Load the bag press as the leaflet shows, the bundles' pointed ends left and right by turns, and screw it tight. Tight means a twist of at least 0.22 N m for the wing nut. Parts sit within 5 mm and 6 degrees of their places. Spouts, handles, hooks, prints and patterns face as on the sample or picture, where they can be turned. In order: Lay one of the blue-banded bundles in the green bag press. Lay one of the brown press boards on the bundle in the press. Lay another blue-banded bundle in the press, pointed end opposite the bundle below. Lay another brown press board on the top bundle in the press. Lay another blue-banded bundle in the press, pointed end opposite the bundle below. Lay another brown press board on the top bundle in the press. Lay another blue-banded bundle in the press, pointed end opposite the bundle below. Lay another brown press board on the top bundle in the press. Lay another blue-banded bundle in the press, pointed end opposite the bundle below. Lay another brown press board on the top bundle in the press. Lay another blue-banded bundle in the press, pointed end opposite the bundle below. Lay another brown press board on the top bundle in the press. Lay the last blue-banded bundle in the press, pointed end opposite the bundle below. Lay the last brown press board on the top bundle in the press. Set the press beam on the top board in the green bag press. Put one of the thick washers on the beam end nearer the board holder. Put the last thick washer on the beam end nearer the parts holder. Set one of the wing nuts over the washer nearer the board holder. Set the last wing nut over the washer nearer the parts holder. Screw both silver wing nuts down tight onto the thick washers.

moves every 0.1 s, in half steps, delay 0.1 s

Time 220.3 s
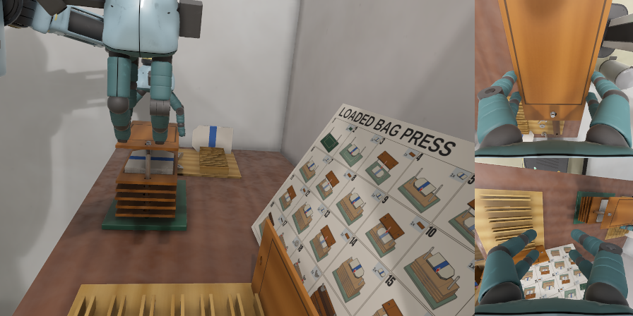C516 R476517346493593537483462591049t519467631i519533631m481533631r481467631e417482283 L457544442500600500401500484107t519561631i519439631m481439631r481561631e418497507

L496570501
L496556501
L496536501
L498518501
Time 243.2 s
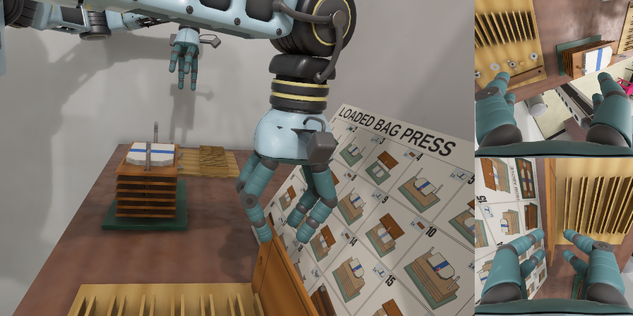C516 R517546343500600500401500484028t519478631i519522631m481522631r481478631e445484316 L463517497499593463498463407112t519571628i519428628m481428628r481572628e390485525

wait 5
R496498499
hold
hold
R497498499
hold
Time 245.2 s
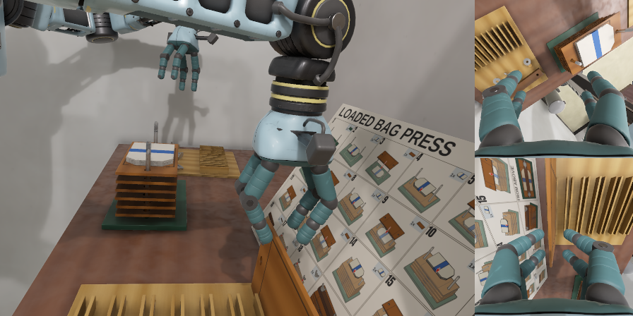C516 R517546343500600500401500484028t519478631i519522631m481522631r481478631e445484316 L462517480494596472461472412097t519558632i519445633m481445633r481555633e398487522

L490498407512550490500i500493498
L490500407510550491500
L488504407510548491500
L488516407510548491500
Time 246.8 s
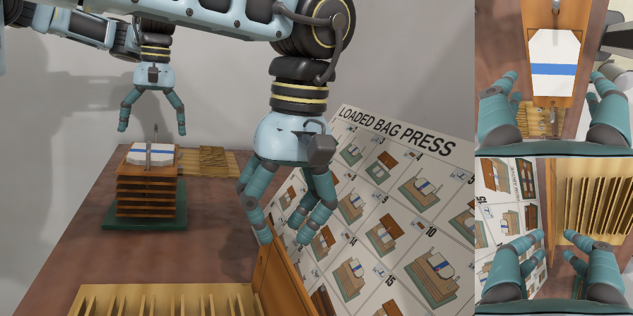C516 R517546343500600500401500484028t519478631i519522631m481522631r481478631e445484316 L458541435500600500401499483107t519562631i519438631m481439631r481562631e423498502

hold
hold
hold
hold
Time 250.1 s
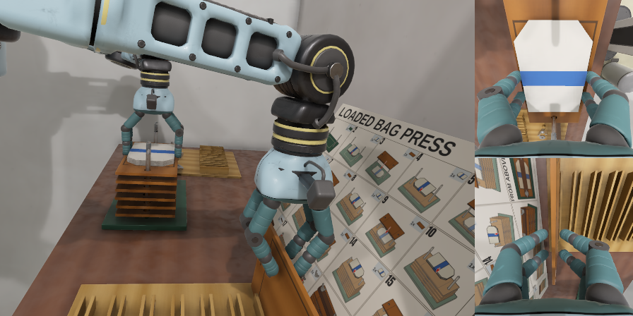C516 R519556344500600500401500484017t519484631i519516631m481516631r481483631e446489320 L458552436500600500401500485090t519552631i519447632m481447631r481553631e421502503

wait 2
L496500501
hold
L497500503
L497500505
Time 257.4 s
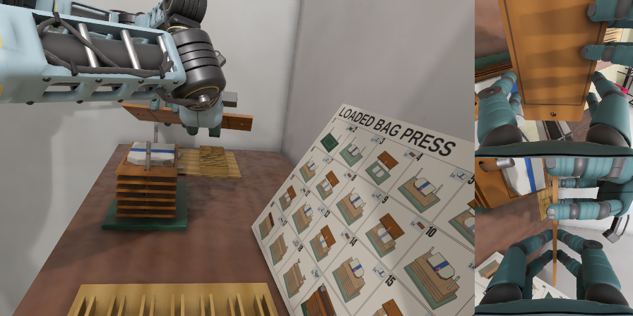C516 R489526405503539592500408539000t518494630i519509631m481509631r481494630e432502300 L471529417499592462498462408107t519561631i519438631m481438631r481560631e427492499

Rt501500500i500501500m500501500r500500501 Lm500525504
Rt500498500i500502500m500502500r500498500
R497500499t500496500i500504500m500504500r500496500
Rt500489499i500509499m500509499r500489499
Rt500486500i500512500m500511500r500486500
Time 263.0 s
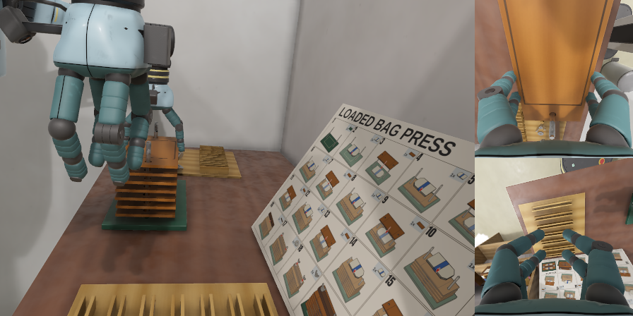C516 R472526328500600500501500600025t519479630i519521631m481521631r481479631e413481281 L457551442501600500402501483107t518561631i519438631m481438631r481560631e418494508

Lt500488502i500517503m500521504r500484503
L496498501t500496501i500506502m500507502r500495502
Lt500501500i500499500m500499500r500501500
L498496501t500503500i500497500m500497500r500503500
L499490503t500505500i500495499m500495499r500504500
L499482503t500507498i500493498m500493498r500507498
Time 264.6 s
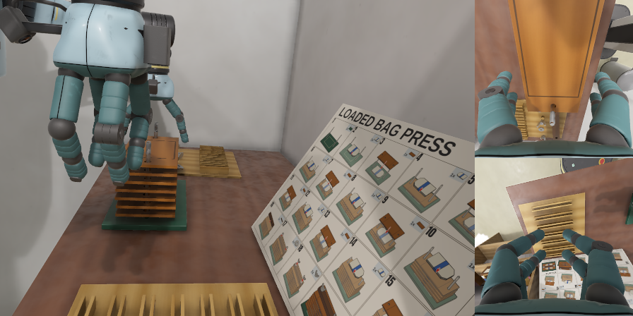C516 R472526328500600500501500600025t519479630i519521631m481521631r481479631e413481281 L457546442501600500402501483112t519568630i519431629m481431629r481569630e418492509

L494432521t500488501i500510501m500512501r500489501
L488428543t500488500i500512500m500513500r500488500
L481448579500498500500t500489500i500511500m500512500r500489500
L474474613500496500500t500489500i500512500m500512500r500489500
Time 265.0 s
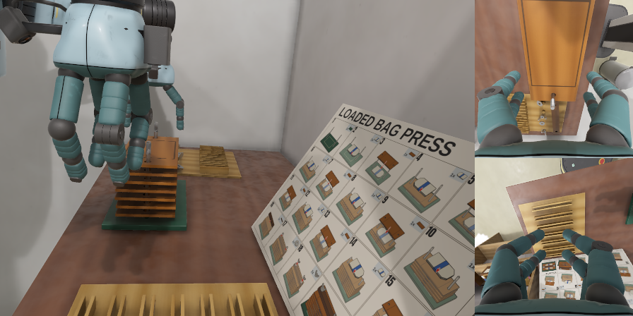C516 R472526328500600500501500600025t519479630i519521631m481521631r481479631e413481281 L456536446501600500402501483091t519552631i519446631m481446631r481554631e414488513

L470504633t500488500i500511500m500513500r500488500
L466528640501496502500t500489500i500511500m500513500r500489500
L466546640503496501500t500489500i500511500m500512500r500489500
L467558636503496501500t500495500i500510500m500505500r500490500
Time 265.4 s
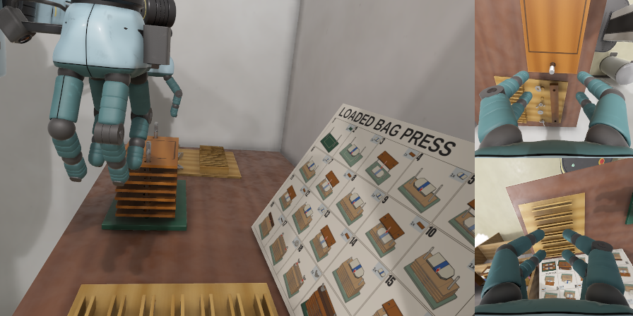C516 R472526329500600500501500600025t519479630i519521631m481521631r481479631e413481281 L451536467501600499402501481065t519539631i519458631m481460631r481542631e396487523

L468566633503496501500t500495500i500505500m500505500r500495500
L470570633i500504500m500504500r500495500
L470572631502496499500t500496499i500505499m500506499r500496499
L470574627t500499500i500502500m500502500r500498500
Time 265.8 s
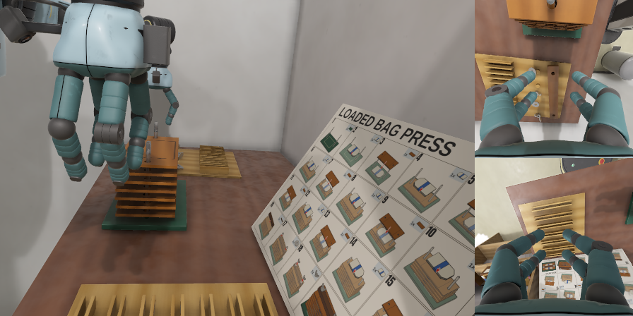C516 R472526328500600500501500600025t519479630i519521631m481521631r481479631e413481281 L447547488500600500402500479052t519533631i519465631m481466631r481535631e379485527

L473576609502496499500r500499500
L479578586
L486574555
L492566528
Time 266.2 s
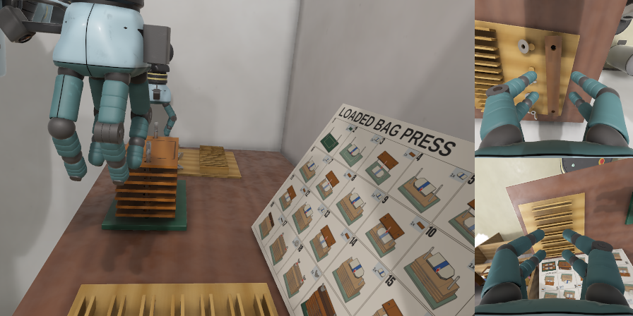C516 R472526329500600500501500600025t519479630i519521631m481521631r481479631e413481281 L443560506500600500403500477050t519532631i519467631m481467631r481533631e373484528

L495548510
L498528501
hold
hold
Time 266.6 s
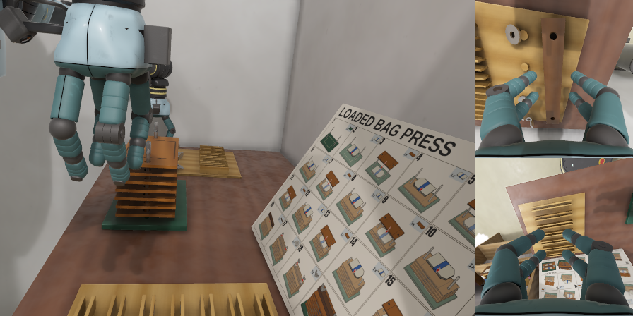C516 R472526329500600500501500600025t519479630i519521631m481521631r481479631e413481281 L443567508500600500403500477050t519533631i519467631m481467631r481533631e374485528

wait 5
L497498499
hold
hold
L499506498
L500514500
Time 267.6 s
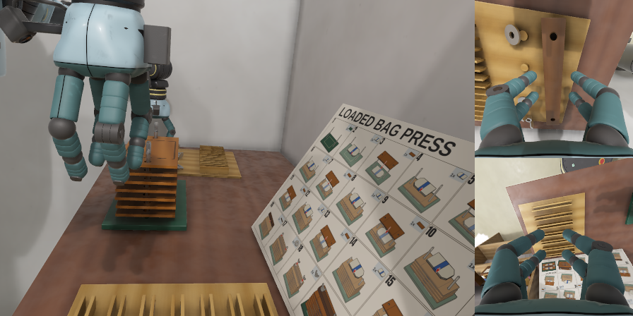C516 R472526329500600500501500600025t519479630i519521631m481521631r481479631e413481281 L443568508500600500403500477050t519533631i519467631m481467631r481533631e374485528

L500526500
L500536500
L500542500
L498540501
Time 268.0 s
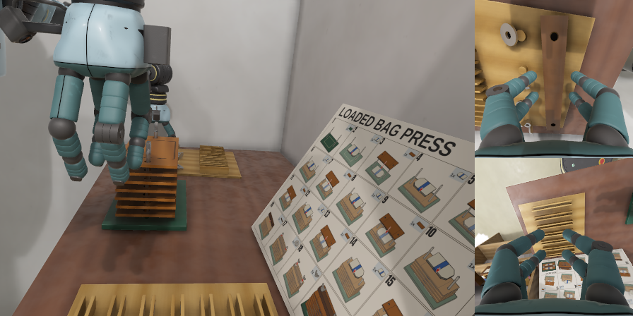C516 R472526329500600500501500600025t519479630i519521631m481521631r481479631e413481281 L443573508500600500403500477050t519533631i519467631m481467631r481533631e376487528

L500530500
L497522499
hold
hold
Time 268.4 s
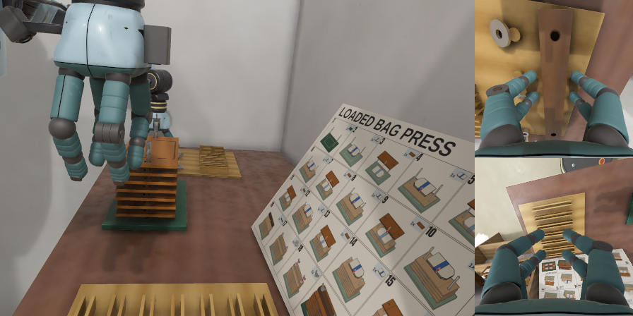C516 R472526329500600500501500600025t519479630i519521631m481521631r481479631e413481281 L443577508500600500403500477050t519533631i519467631m481467631r481533631e377488527

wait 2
L498500501t500488500i500512500m500512500r500488500
L498502501
Lt500488500i500512500m500512500r500488500
Lt500499500i500506500m500505500r500494500
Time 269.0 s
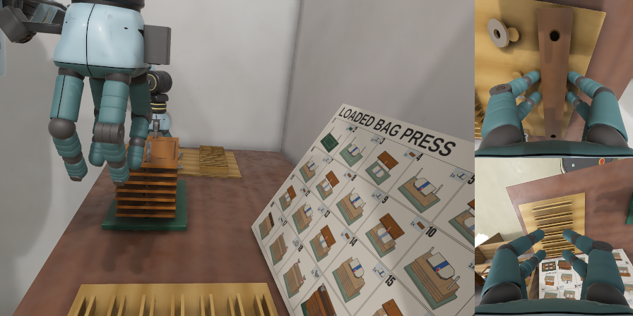C516 R472526329500600500501500600025t519479630i519521631m481521631r481479631e413481281 L443578508500600500403500477033t519524632i519475632m481475631r481524631e377488527

Lt500495498i500507498m500506498r500494498
Lt500488495i500519493m500517494r500483494
Lt500480492i500528488m500527489r500473488
Lt500479492i500530486m500529487r500471487
L499496498
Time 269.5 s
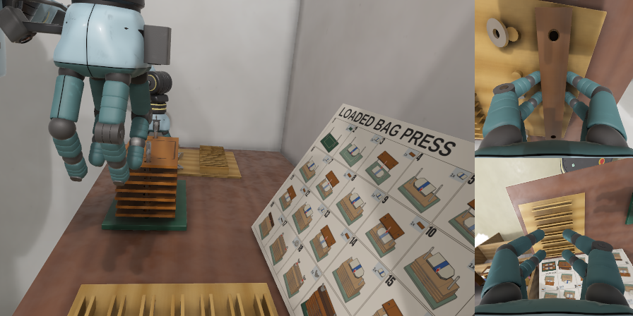C516 R472526329500600500501500600025t519479630i519521631m481521631r481479631e413481281 L443578508500600500403500477029t519522630i519477631m481477631r481522631e377488527

L497488499t500481493
L499462498
L498430501
L499396498
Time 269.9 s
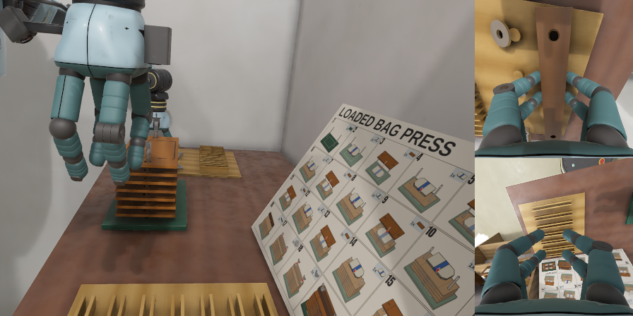C516 R472526329500600500501500600025t519479630i519521631m481521631r481479631e413481281 L443573508500600500403501477029t519522631i519477631m481477631r481522631e376487528

L500372492
L504362472
L508362451498502501500
L513372427
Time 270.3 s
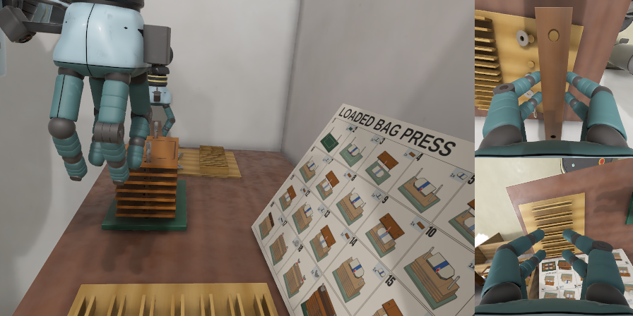C516 R472526329500600500501500600025t519479630i519521631m481521631r481479631e413481281 L444552505501600500403501477029t519522631i519477631m481477631r481522631e372483528

L517382407500504500500
L520398389e574504496
L522416376501504502500e593506490
L525444364e611506480
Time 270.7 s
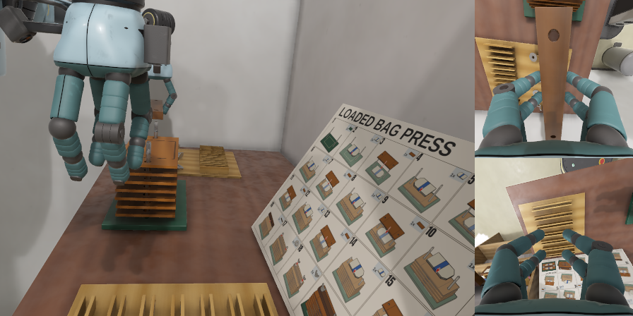C516 R472526329500600500501500600025t519479630i519521631m481521631r481479631e413481281 L447535488501600500402501479029t519522631i519477631m481477631r481522631e381483527

L527470358501504502500e621510471
L527486351500504500500
L528494349
L528498349499504498500
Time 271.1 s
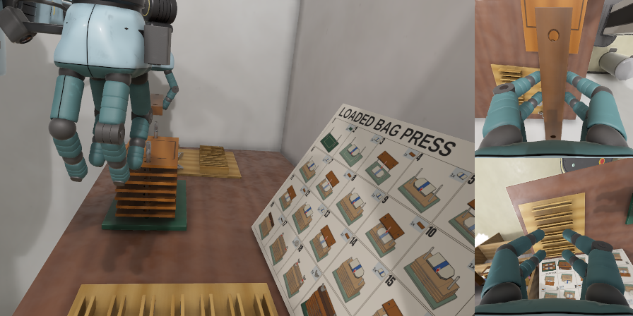C516 R472526329500600499501501600025t519479630i519521631m481521631r481479631e413481281 L452532465500600501402500481029t519522631i519477631m481477631r481522631e401485521

L526500349
L526504349497504499500
L525508352497504499500
L522510369498504501500
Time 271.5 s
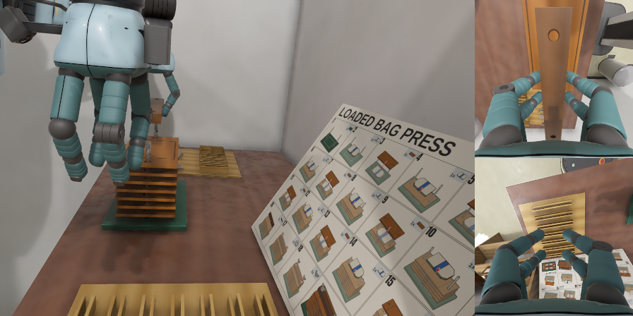C516 R472526328500600500501500600025t519479630i519521631m481521631r481479631e413481281 L457532441500600501402500483029t519522631i519477631m481477631r481522631e420488507

L519512393
L512512429
R497498503 L505512461
L502510485
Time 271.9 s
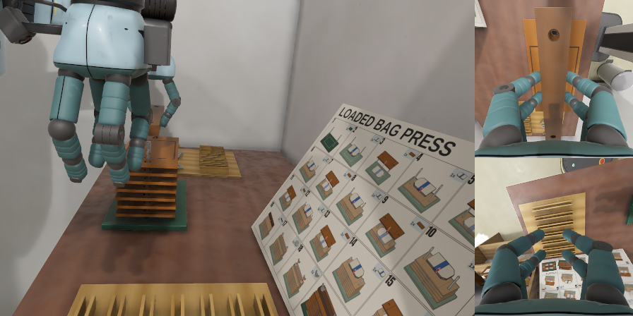C516 R472526328500600500501500600025t519479630i519521631m481521631r481479631e413481281 L459534426499600501401500484029t519522631i519477631m481477631r481522631e429489496

hold
hold
hold
hold
hold
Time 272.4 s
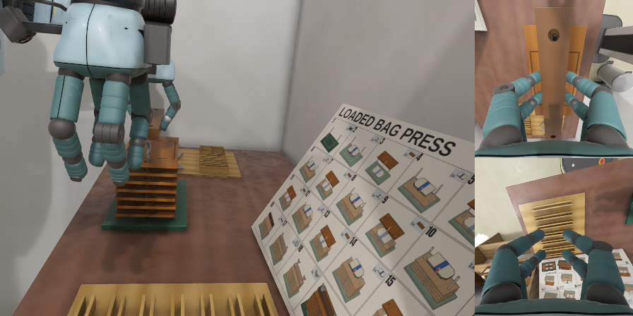C516 R472526328500600500501500600025t519479630i519521631m481521631r481479631e413481281 L460535426500600500401500484029t519522631i519477631m481477631r481522631e429489495

L497500503
L497500503499502498500
L495500506501502497500
L495502506503502495500
L495506506
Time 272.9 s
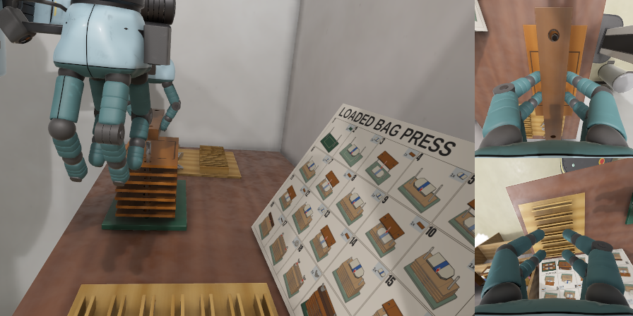C516 R472526328500600500501500600025t519479630i519521631m481521631r481479631e413481281 L459535426501600501401501485029t519522631i519477631m481477631r481522631e429490496

L495514504
L497522503
L496534501
L498550501
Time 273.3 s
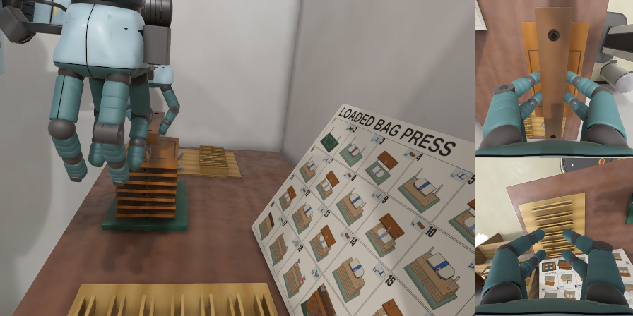C516 R472526328500600500501500600025t519479630i519521631m481521631r481479631e413481281 L459539427502600501401502485029t519522631i519477631m481477631r481522631e429491496

L498554501
L496546501
L497530503
hold
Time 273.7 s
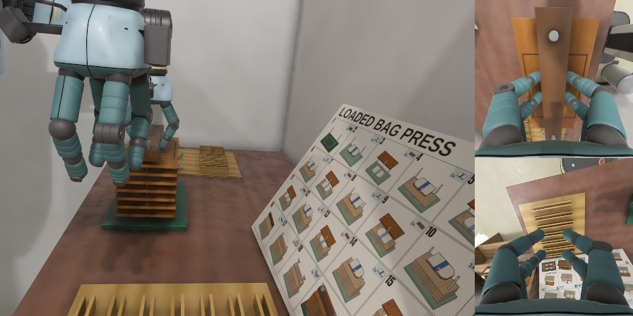C516 R472526328500600500501500600025t519479630i519521631m481521631r481479631e413481281 L459547427502600501401502485029t519522631i519477631m481477631r481522631e428494496

hold
L498500501
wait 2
Lt500486496i500526491m500525491r500475491
Lt500498502i500511499m500510499r500490499
Lt500519505i500488504m500484505r500517505
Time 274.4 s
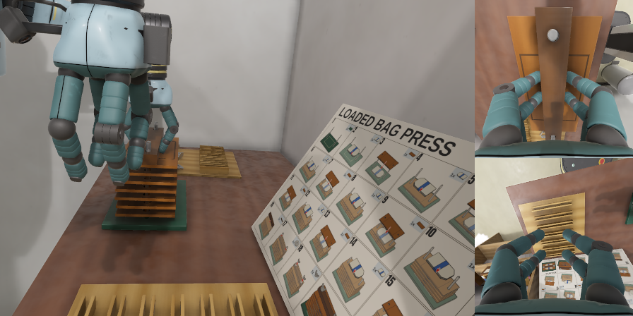C516 R472526328500600500501500600025t519479630i519521631m481521631r481479631e413481281 L459547427502600501401502485030t519523631i519477632m481477631r481523631e428494496

Lt500533503i500468502m500465502r500536502
Lt500533501i500463500m500459499r500540499
Lt500528497i500469497r500532496
Lt500518495i500480496m500483496r500518496
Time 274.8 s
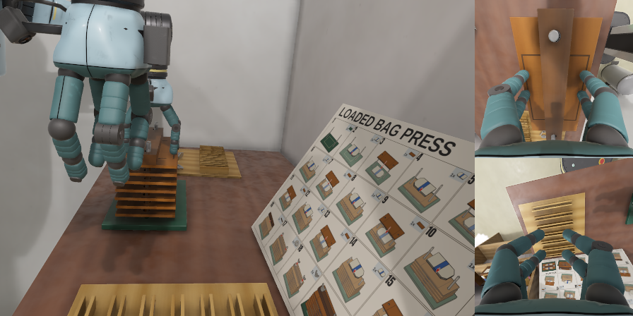C516 R472526328500600500501500600025t519479630i519521631m481521631r481479631e413481281 L459547426502600501401502485094t519555634i519445634m481441633r481558633e428494496

Lt500516495i500489497
Lt500512496m500497499
L498486501t500490500i500510500m500511500r500489500
L499464503i500512500
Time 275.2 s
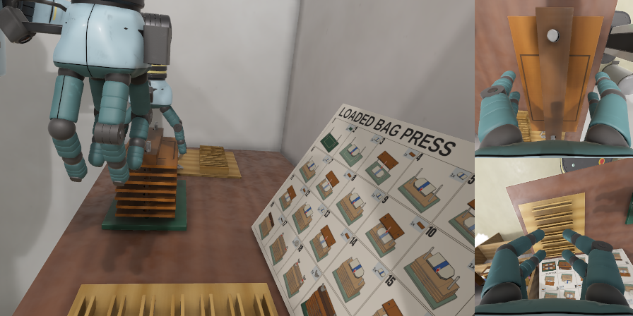C516 R472526328500600500501500600025t519479630i519521631m481521631r481479631e413481281 L459547426502600501401502485112t519568630i519436631m481436631r481564632e428494496

L499444511500492500500t500486501m500511500
L501434523501478502500t500489500i500509499m500510499r500491499
L505442542501464502500t500489499i500510499m500510499r500490499
L509462562499454503500t500489495i500511495m500510496r500490498e476478537
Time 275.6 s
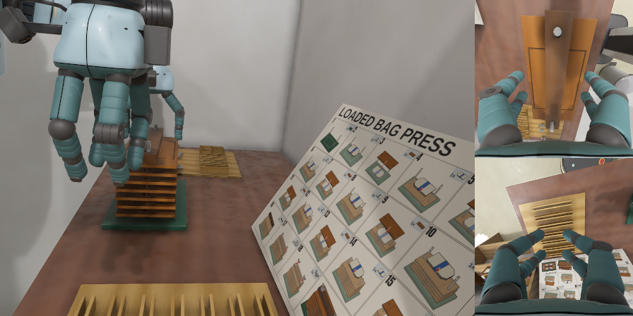C516 R472526328500600500501500600025t519479630i519521631m481521631r481479631e413481281 L460538429501600501403502476083t519549631i519450631m481451631r481550631e427491498

L510482581499450503500t500488488i500511489m500511489r500489491
L513494590499448504500t500483483i500517483m500516484r500486486
L513500595501448504500t500486485i500515484m500515484r500484483
L513500595501448504500t500489489i500512487m500512487r500487486
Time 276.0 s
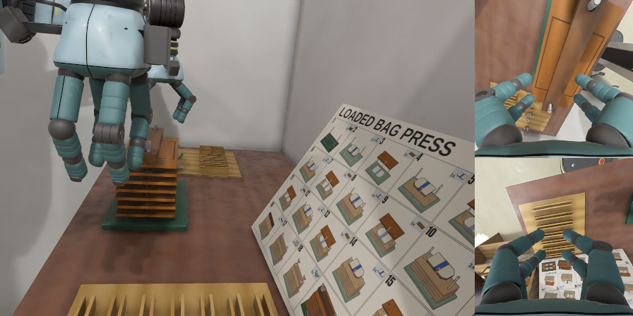C516 R472526329500600500501500600025t519479630i519521631m481521631r481479631e413481281 L462536442499600501414500450047t519530616i519468617m481467618r481535620e421489506

L513500595501448502500t500493494i500509492m500509491r500491490
L513498596501448502500t500498498i500503497m500503497r500493494
L513498596501448504500t500498498i500503497m500502497r500498497
L513500596501448504500i500502499m500502499r500498498
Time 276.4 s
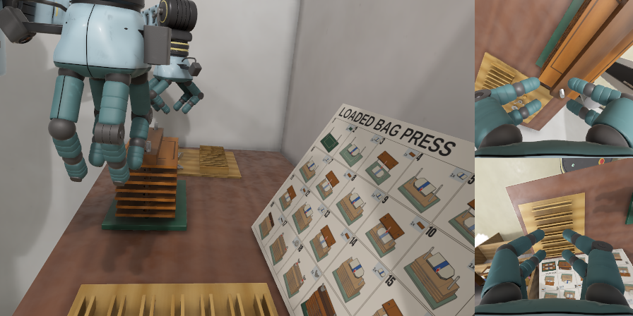C516 R472526329500600500501500600025t519479630i519521631m481521631r481479631e413481281 L464536458497600500432498427034t519525610i519475610m481474611r481525610e413488513

L515500594501448504500t500498499i500503498m500504498r500497499
L515500594501448502500t500499500i500501500m500502499r500499499
L515500594501448502500
L513500595501448502500
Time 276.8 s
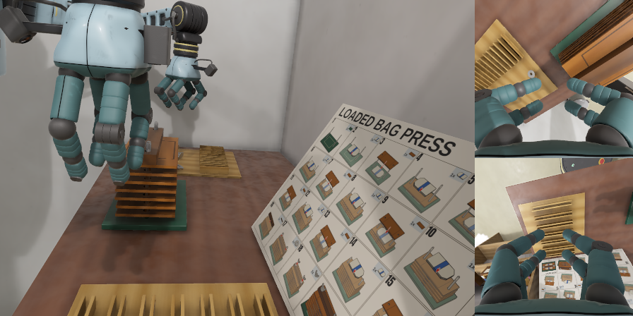C516 R472526329500600500501500600025t519479630i519521631m481521631r481479631e413481281 L467536473495600499456497410031t519523609i519477609m481477609r481524609e407488518

L513510595503448503500
L513528595503448503500
L512554584501448504500
L509584570501448502500
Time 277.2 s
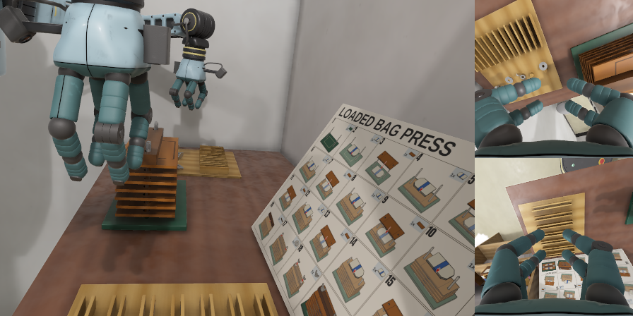C516 R472526329500600500501500600025t519479630i519521631m481521631r481479631e413481281 L470540488493600498484497401031t519523609i519477609m481477609r481524609e403488520

L507604550501452502500
L503616530503460501500
L500618515502472499500
L497618505e510528491
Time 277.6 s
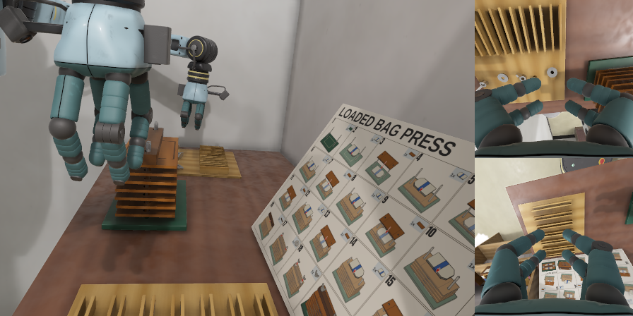C516 R472526329500600500501500600025t519479630i519521631m481521631r481479631e413481281 L471557495492600496509497400031t519523609i519477609m481477609r481524609e402493520

Re503496501 L494602500e508524491
L491578497
L489550497
L491528497499500498500
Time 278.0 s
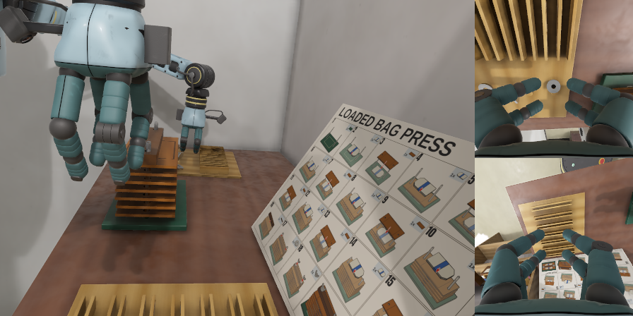C516 R472526329500600500501500600025t519479630i519521631m481521631r481479631e413480281 L470571495493600497511497401031t519523609i519477609m481477609r481524609e403496518

L493514498
hold
hold
hold
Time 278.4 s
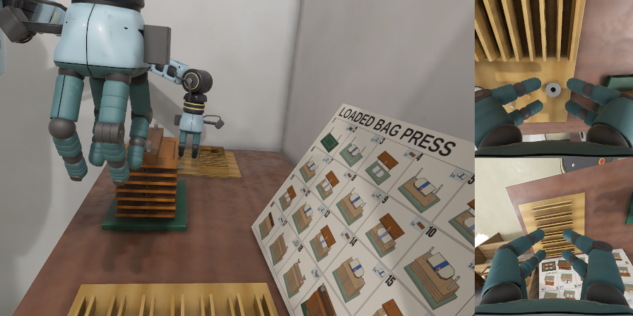C516 R472526329500600500501500600025t519479630i519521631m481521631r481479631e413480281 L469573495493600496511497401031t519523609i519477609m481477609r481524609e403497519

hold
L496506499
L496516499497498499500
L494534500496498499500
L496548501
L496548501496500499500
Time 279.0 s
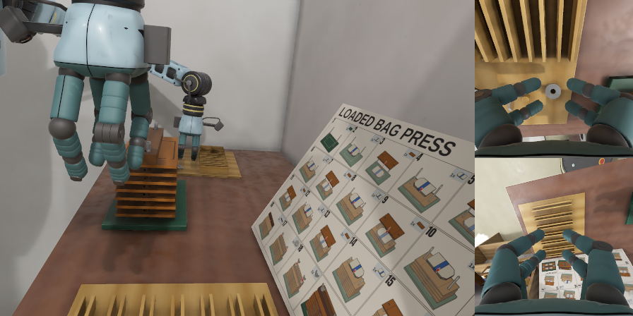C516 R472526329500600500501500600025t519479630i519521631m481521631r481479631e413480281 L469577495494600495512496401031t519523609i519477609m481477609r481524609e403498518

L498538501497500499500
L496522501
hold
hold
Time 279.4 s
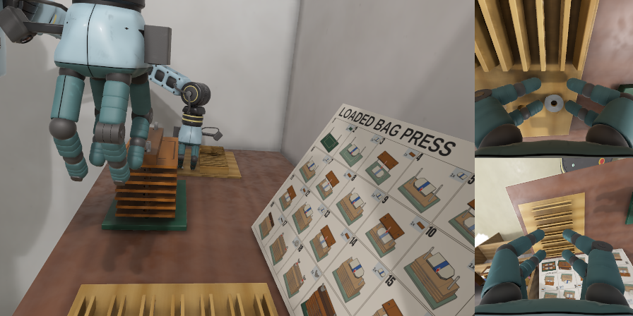C516 R472526329500600500501500600025t519479630i519521631m481521631r481479631e413480281 L469583495494600493512494401031t519523609i519477609m481477609r481524609e403500517

hold
L497500499t500495500i500505500m500505500r500495500
L497502499
Lt500495500i500505500m500505500r500495500
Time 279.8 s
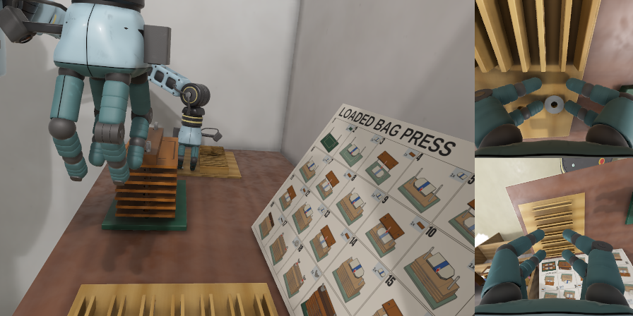C516 R472526329500600500501500600025t519479630i519521631m481521631r481479631e413480281 L469583495494600494512494401025t519520609i519479609m481480609r481521609e403500517

Lt500495500i500505500m500505500r500495500
Lt500495500i500505500m500499500r500501500
Lt500499499i500502499m500502499r500498499
Lt500500498i500502497m500504497r500496497
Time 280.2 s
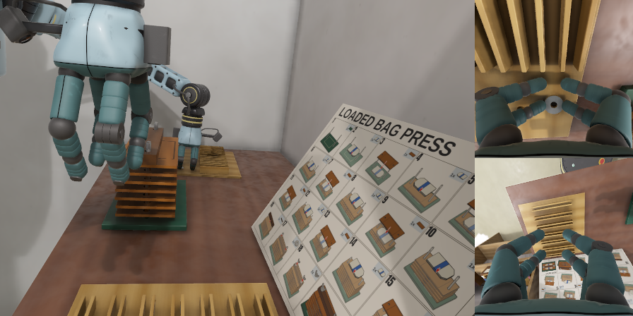C516 R472526329500600500501500600025t519479630i519521631m481521631r481479631e413480281 L469583495494600494512494401015t519515609i519484609m481481609r481520609e403500517

L498500501i500501498
Lt500498499i500503498m500506498r500494498
hold
L498494501i500502500
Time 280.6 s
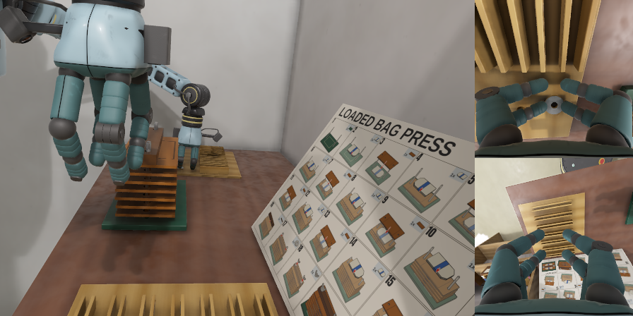C516 R472526329500600500501500600025t519479630i519521631m481521631r481479631e413480281 L469583495494600494512494401012t519514607i519486607m481484608r481518608e403500517

L498482501
L498454501t500499500i500501500m500505498r500495498
L499420498i500502499r500495497
L499388496t500499499m500505497r500494497
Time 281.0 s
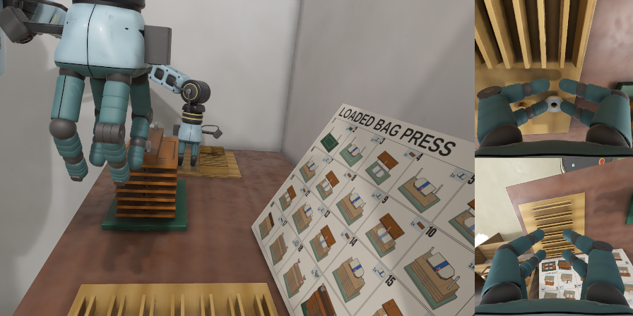C516 R472526329500600500501500600025t519479630i519521631m481521631r481479631e413480281 L469577495494600494512494401010t519513607i519488607m481484608r481517608e402498519

L498370488501500497500t500499499i500502499m500506497
L501364468502500493500t500498499i500502499m500507496r500493496
L504364446503500491500
L507374422503500489500t500499500
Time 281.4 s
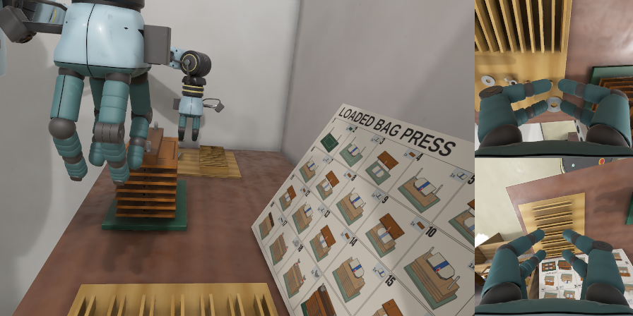C516 R472526329500600500501500600025t519479630i519521631m481521631r481479631e413480281 L469556491498600495512495401006t519512606i519490606m481484608r481517609e400492521

L510384405503500489500
L511398388504500486500t500503503i500496504m500502501r500497501
L511414375504500486500r500496501
L512440364503500484500i500496503e567490460
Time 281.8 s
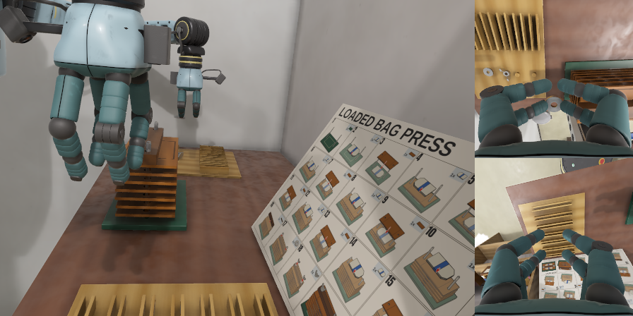C516 R472526329500600500501500600025t519479630i519521631m481521631r481479631e413480281 L471539474505600497512497401009t519513608i519488608m481484610r481516610e405489519

L514468355503500484500m500503499r500496499e576494449
L514488351503500484500m500504499r500496498
L514500349503500484500r500496498
L513504347503500482500m500505498r500495497
